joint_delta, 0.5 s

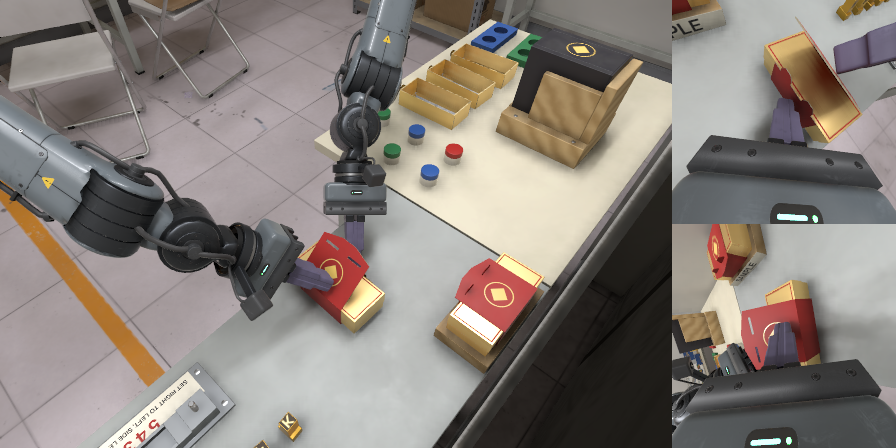R joints 13 43 -47 79 -28 1 -85, 468 -206 69, 42 59 -69, -6 -74 -67, 0. L joints 45 2 -117 55 8 -19 -96, 459 -125 23, 49 -54 -69, -68 -73 10, 0. Torso joints 627. Camera 729 -435 611, -45 45 -77, 73 69 -2

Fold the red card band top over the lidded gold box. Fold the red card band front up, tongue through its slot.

R504483494503505481501500 L522483471491472506461501
